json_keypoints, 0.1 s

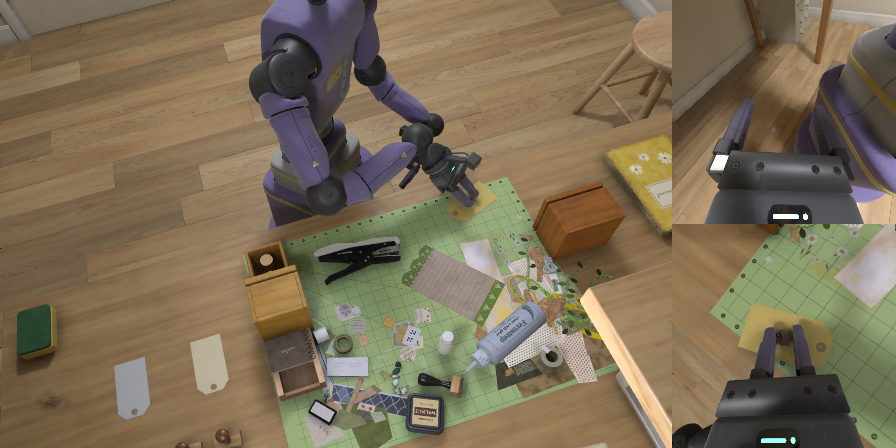R 461 -91 771, 74 -3 -67, -4 -100 0, 20. L 235 6 590, -21 -93 -30, -93 28 -22, 68. Camera 590 -787 1771, -30 43 -85, 88 47 -7
{"right": {"points": [372.3, -87.0, 851.5, 462.3, -71.1, 771.3, 460.6, -110.6, 771.2]}, "left": {"points": [259.7, 117.8, 625.6, 193.5, 18.5, 579.9, 275.7, -6.2, 599.2]}}

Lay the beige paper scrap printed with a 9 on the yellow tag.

{"right": {"points": [367.1, -85.9, 870.1, 457.1, -66.0, 789.6, 455.0, -114.4, 789.8]}, "left": {"points": [259.2, 117.8, 625.8, 193.0, 18.6, 580.0, 275.2, -6.2, 599.4]}}
